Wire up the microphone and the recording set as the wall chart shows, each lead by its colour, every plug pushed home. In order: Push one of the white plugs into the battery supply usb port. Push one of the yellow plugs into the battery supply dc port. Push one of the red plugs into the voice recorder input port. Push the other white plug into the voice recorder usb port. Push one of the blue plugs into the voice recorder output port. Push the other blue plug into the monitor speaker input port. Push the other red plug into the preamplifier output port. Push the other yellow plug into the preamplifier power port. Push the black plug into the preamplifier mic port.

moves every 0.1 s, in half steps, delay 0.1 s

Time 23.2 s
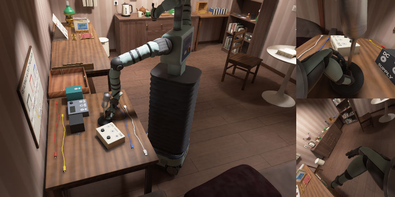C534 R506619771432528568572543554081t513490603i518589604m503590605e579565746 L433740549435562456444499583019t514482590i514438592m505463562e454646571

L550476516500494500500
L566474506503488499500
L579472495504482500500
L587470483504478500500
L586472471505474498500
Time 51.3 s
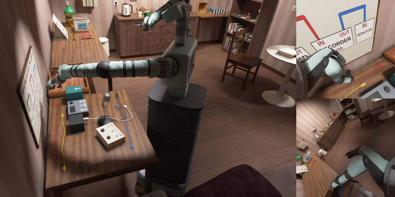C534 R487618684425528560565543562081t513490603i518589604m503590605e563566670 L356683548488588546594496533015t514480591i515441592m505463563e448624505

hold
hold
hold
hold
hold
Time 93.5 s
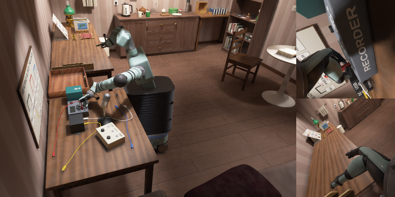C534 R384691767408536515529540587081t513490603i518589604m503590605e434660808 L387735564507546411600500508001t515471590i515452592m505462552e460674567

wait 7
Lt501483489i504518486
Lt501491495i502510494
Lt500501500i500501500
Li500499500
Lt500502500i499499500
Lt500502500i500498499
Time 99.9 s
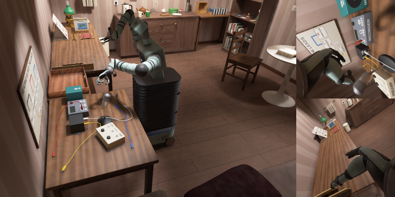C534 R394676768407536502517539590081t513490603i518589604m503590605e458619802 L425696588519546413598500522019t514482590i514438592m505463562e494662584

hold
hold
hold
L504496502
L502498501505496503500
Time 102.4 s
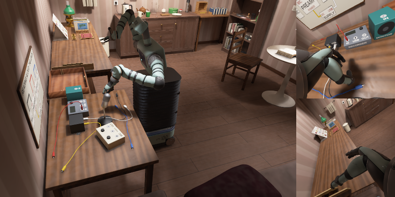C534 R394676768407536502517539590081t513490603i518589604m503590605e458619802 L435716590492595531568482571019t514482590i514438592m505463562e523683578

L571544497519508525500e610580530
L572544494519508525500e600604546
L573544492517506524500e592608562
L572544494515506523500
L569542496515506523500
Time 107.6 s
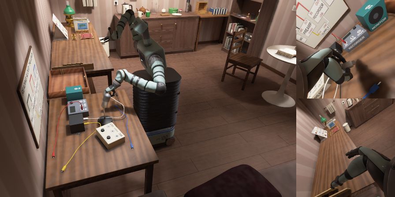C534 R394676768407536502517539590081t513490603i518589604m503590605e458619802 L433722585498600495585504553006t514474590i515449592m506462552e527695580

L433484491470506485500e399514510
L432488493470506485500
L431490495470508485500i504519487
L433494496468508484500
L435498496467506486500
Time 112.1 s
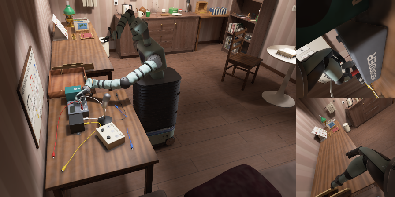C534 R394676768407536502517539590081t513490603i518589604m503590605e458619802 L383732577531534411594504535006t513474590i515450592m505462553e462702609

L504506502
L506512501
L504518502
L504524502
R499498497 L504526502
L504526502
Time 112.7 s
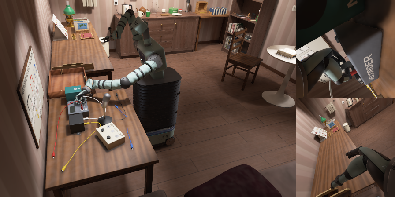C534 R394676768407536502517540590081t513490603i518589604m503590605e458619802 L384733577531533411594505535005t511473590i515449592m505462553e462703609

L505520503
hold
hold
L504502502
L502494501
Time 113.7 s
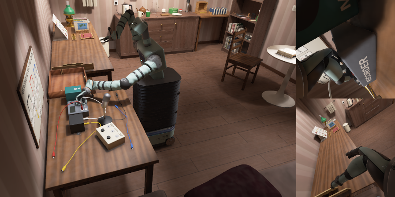C534 R394676768407536502517539590081t513490603i518589604m503590605e458619803 L383735576531534411594504535006t515475591i515450592m505462553e463704609

hold
hold
hold
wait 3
Ri499500500m500490501
Ri497500500m500463490
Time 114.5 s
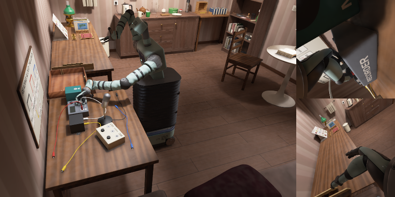C534 R394676768407536502517539590081t513490603i518589604m503589605e458619803 L383735576532534411594504535006t515474591i516450592m505462553e463704609

Ri496500500m501450470
Ri496500500m502462462
Rm502482470
hold
Rm500498494 Lt500479487
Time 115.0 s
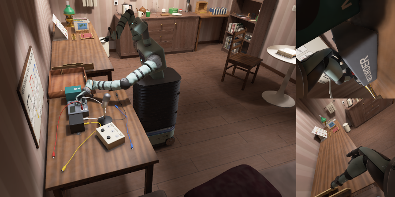C534 R394676768407536502517539590061t513490603i513588604m505537568e458619802 L383735576532534411594504535006t515474591i516450592m505462553e463704609

Rm500500496
Rm500500497 L504494502
hold
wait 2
Rt500504501i500496501 Lt501486492i502513492
Rt500508501i500491498 Lt500496499i500504499
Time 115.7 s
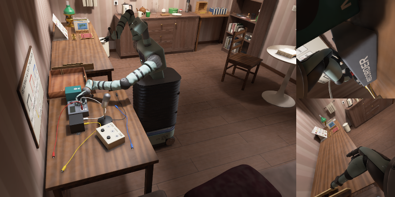C534 R394676768407536502517539590060t513489603i513588604m505536563e458619803 L383735576532534411594504535006t513474590i516450592m505462553e463704609

Rt500511497i500488492 Lt500501500i500499500
Rt500512491i500490489 Lt500502500
Rt500512487i500491488 Lt499502499i500499499
Rt500510489i501490493 Lt499502499i500499499
Rt500511493i501490496 Lt499507501i499493499m500501502
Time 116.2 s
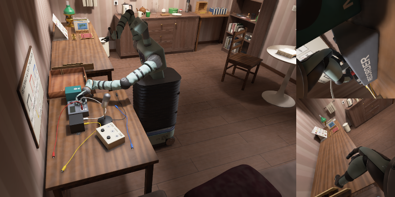C534 R394676768407536502517539590036t513505597i513571595m505536563e458619802 L383734576531534411594504535009t513476591i516448593m505462553e463704609

Rt501510497i501491499 Lt501506500i499492499m500502506
Rt500506499 Lt501503500i499494500m500502506
Lt501499500i499499500m500501506
Lt501498500m500500504
Ri500499500 Lm500500503
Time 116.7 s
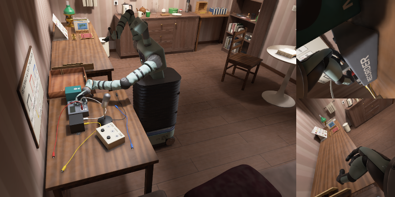C534 R394676768407536502517539590018t513517590i514559592m505536563e458619802 L383734576531534411594504535016t513481591i514441592m505464560e463704609

Rt501503500
Rt500501500i500497499m500500499
Rt501500500i499500500 Lm500499501
Rt501500500i500501500
Rt501502500
Rt500502500
hold
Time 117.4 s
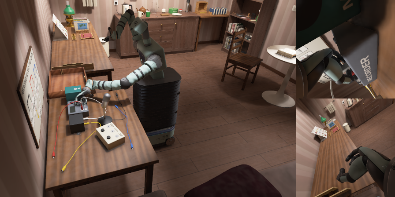C534 R394676768407536502517539590015t514520590i514559591m505536562e458619802 L383734577531534411594504535015t514480591i514441592m506463562e463704609

hold
L504494502m499500501
L502486505
L504474511
L504456522
L505440534502502501500m500500499
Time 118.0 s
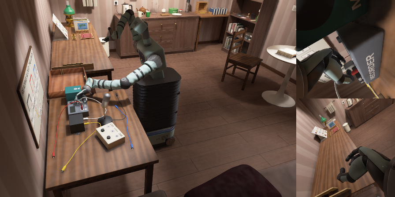C534 R394676768407536502517539590014t514520590i514559591m505536562e458619802 L384731578531534411594504535015t514480591i514441592m505463563e463703608

L509428540505502503500
L516422539509504504500
L529422528513506509500e518482473
L539426515521510513500
L550434507526512515500
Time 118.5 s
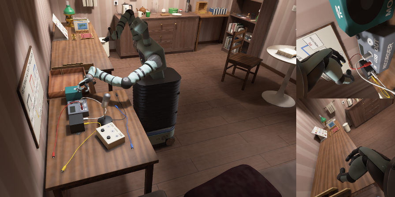C534 R394676768407536502517539590014t514520590i514559591m505536562e458619802 L388712588524544414595506530015t514480591i514441592m505463562e466700604

L556440504528512516500
L562444502530512517500
L564448503530514517500e557492457
L567452504530514517500e561488459
L570458504530512517500e566490462
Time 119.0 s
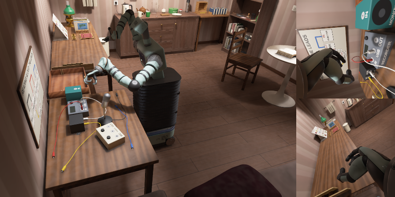C534 R394676768407536502517539590014t514520590i514559591m505536562e458619802 L405696590501570429597517518015t514480591i514441592m505463562e484697589

L572462503528512516500
L573466505530514515500
L573470505530514515500
L576474505530514517500
L576478505530514515500e591512488
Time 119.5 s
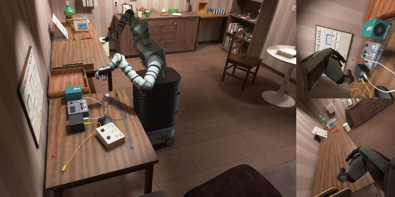C534 R394676768407536502517539590014t514520590i514559591m505536562e458619802 L422689591482584449596527511015t514480591i514441592m505463562e502695581

L575480506530514515500e581530498
L572484507530514515500e574546508
L572488504530514515500e563558518
L570490504530514517500e553564524
L570492504528514516500e544564529
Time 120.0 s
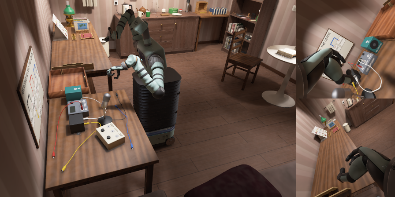C534 R394676768407536502517539590014t514520590i514559591m505536562e458619802 L441685594462590478591540507015t514480591i514441592m505463562e525705582

L567492504529514514500e538560532
L563494504530514515500
L559496503530514517500
L555498501530514517500
L548500502529514514500
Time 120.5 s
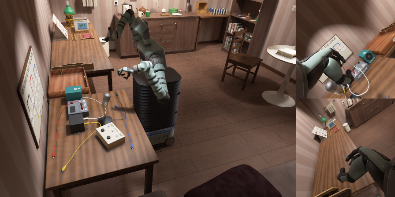C534 R394676768407536502517539590014t514520590i514559591m505536562e458619802 L458684596447584508585553508015t514480591i514441592m505463562e536722591

L541500503525512513500e513536529
L530498502520510510500
L517498502513506506500
L508496502
hold
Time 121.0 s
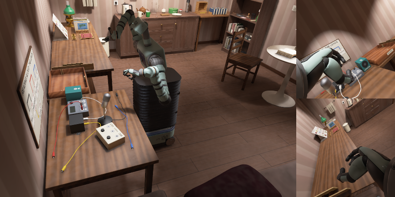C534 R394676768407536502517539590014t514520590i514559591m505536562e458619802 L466684596440576526580559510015t514480591i514441592m505463562e540730599

hold
L502498501
hold
hold
R504496504
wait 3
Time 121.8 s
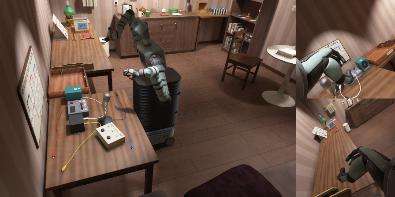C534 R394676768407536502517539590014t514520590i514559591m505536562e458619803 L466684596440576527580559510015t514480591i514441592m505463562e540730599

R501496503
R500500509486508502500
R497508523460524504500
R496520536428544506500e504532554
R496536536398564507500
R494554517375582500500
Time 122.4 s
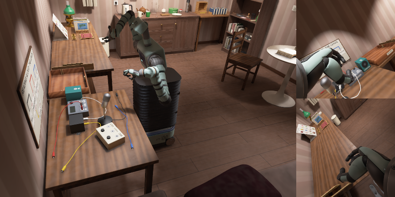C534 R393678772407535508530565569014t514521590i514559591m505536562e459624810 L466684596440576527580559510015t514480591i514441592m505463562e540730599

R490568484360594488500
R489566441356600470500e457614563
R489554396360598450500e434624543
R492534360371588431500e416618512
R497508344393574419500e410598484
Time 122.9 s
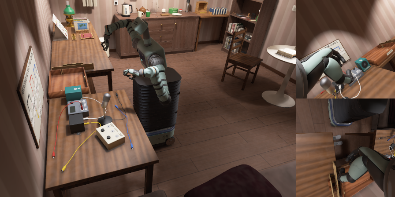C534 R391696762436575517544554428014t514521590i514559591m505536562e449651828 L466684596440576527580559510015t514480591i514441592m505463562e540730599

R503486343415556415500e410576462
R507476360437540421500e420556451
R509476388456528436500e438536453
R508480426472516457500e462516468
R506486465486508479500e480510481
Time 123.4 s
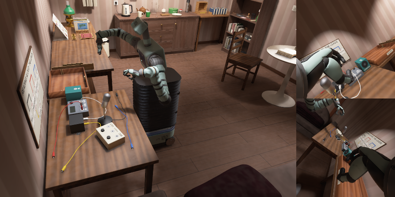C534 R394695721504595470500470405014t514521590i514559591m505536562e427670819 L466684596441576527580559510015t514480591i514441592m505463562e540730599

hold
hold
hold
hold
B500501500
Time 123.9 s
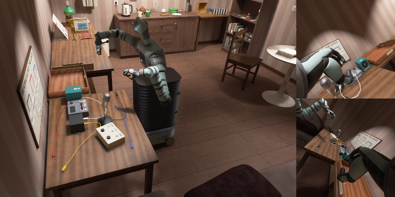C534 R395694716511592464494464407014t514521590i514559591m505536562e425671817 L466684596440576527580559510015t514480591i514441592m505463562e540730599

B499507500
B498515500
B497522500
B497530500
L504500496502502501500 B496537499
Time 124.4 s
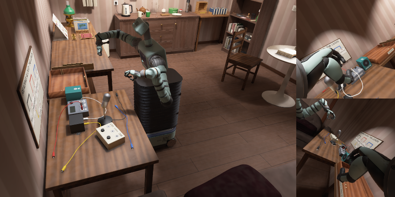C534 R398694710511592463494464407014t514521590i514559591m505536562e428671811 L470684590440576527580559510015t514480591i514441592m505463562e543730594

B495543499
B494550500
B493555500
B492559500
B492563500
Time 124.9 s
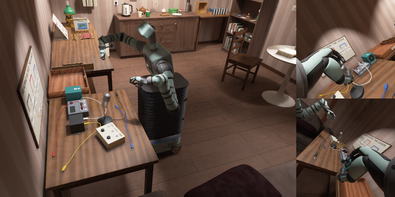C534 R410694686511592463494464407014t514521590i514559591m505536562e439671789 L481684566441576528580559510015t514480591i514441592m505463562e554730571

B492566499
B492568499
B492569500
B492568500
B492567500
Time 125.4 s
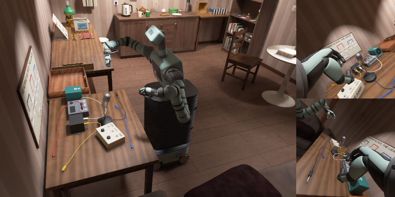C534 R428694648511593464494464407014t514521590i514559591m505536562e459671749 L500684528441575528580559510015t514480591i514441592m505463562e573730531

B492566500
B492563499
B493559499
B494554500
B494548500
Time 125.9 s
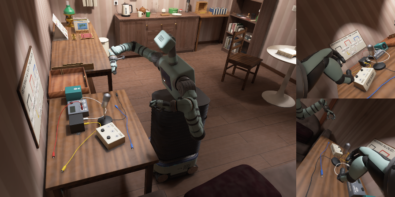C534 R443694620511593464494464407014t514521590i514559591m505536562e472671723 L514684500441575528580559510015t514480591i514441592m505463562e586730505

B495543500
B496536500
B496529500
B497521500
B499513499
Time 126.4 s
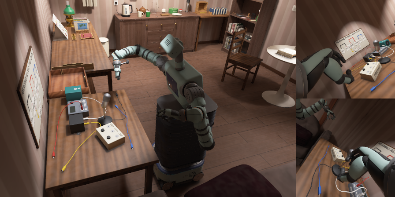C534 R452694601511593464494464407014t514521590i514559591m505536562e482671703 L523684481441575528580559510015t514480591i514441592m505463562e596730485

L499494506 B500506499
hold
hold
hold
hold
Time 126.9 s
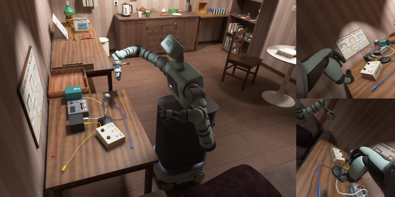C534 R452694600511592463493464407014t514521590i514559591m505536562e483671700 L523684480441576528580559509015t514480591i514441592m505463562e597730481

hold
hold
hold
R507500490499504497500
R513504475500512496500
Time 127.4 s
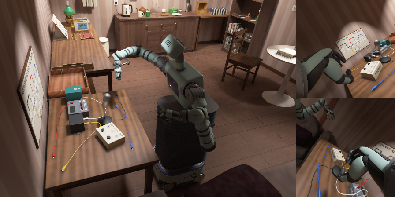C534 R452694599511592463493464407014t514521590i514559591m505536562e483671700 L523684479441576528580559509015t514480591i514441592m505463562e597730481

R519512453502520492500
R526516435501526489500
R529518425500532487500
R532518422500534487500
R533518420500532487500
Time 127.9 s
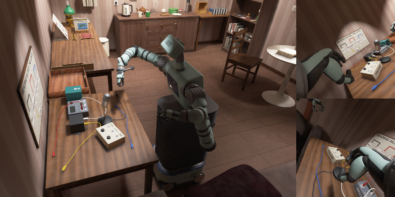C534 R459699581512592462465468412014t514521590i514559591m505536562e476669690 L523684479441576528580559509015t514480591i514441592m505463562e597730481

R533518420500532487500
R533518420500534487500
R530518421498536486500
R530518421497536487500
R531518420499534488500
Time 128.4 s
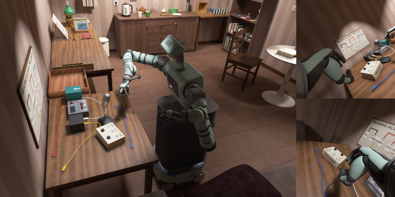C534 R467705561512590459438475426014t514521590i514559591m505536562e466673673 L523684479441576528580559509015t514480591i514441592m505463562e597730481

R531518420500534487500
R531520420500534487500
R532520422500534487500
R532520422500536487500
R532520422500536487500
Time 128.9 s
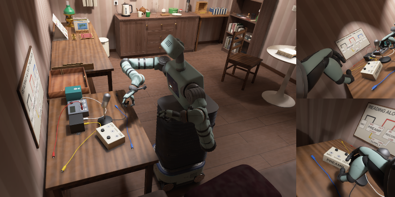C534 R475711538511589455415485450014t514521590i514559591m505536562e462679642 L523684479441576528580559509015t514480591i514441592m505463562e597730481

R532518422500534487500
R530520423500532487500e537502395
R526524426501530489500
R521530437500526491500
R514536445500522491500
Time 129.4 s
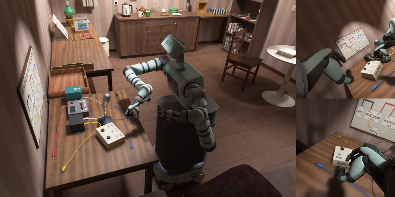C534 R483718516508588453403497477014t514521590i514559591m505536562e470680612 L523684479441576528580559509015t514480591i514441592m505463562e597730482

R506542452499516493500
R502548456500512496500
R502546461499512497500
R503542463499510497500
R502532474499508497500e529508470
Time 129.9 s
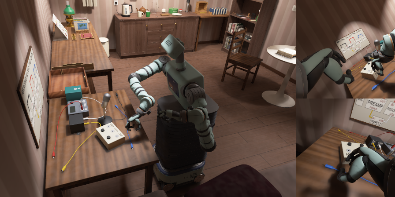C534 R484731502507588452400503491014t514521590i514559591m505536562e481687598 L523684479441576528580559509015t514480591i514441592m505463562e597730481

R501520485e519496480
R501506494498502499500
hold
hold
hold
hold
